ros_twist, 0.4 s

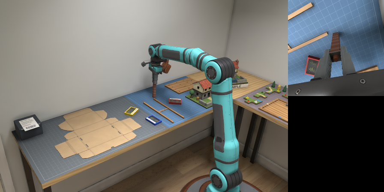R 770 -58 128, 0 0 -100, 98 -21 0, 19. Base. Camera -553 1078 942, 69 -55 -47, -61 -79 3

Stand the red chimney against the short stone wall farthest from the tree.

twist: {linear: {x: -0.017, y: -0.091, z: 0.160}, angular: {x: 0.00, y: 0.00, z: 0.02}}
gripper: {position: 0.011}
cmd_vel: {linear: {x: 0.000, y: 0.000}, angular: {z: 0.000}}
